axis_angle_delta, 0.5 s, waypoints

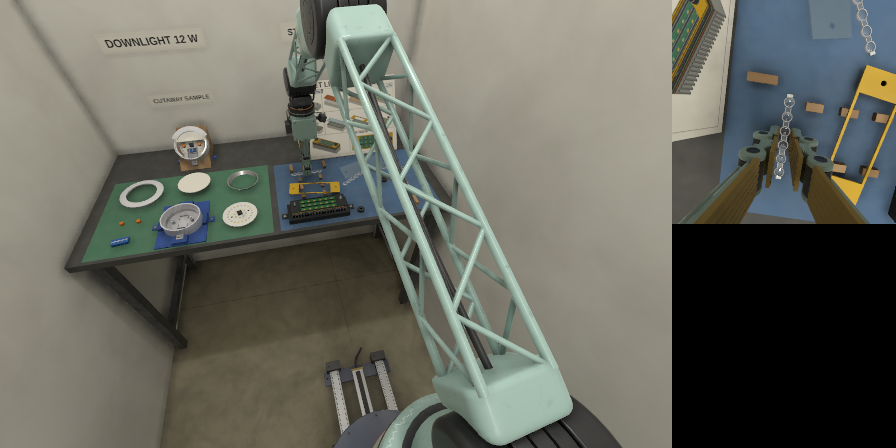R 1012 107 29, 0 1 -100, -100 -2 0, 14. Camera 58 193 755, 65 -14 -74, -21 -98 0

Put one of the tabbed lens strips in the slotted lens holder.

position: -5.5 -0.2 4.7; rotation: -0.57 0.28 0.78 0.4; gripper: 1.1
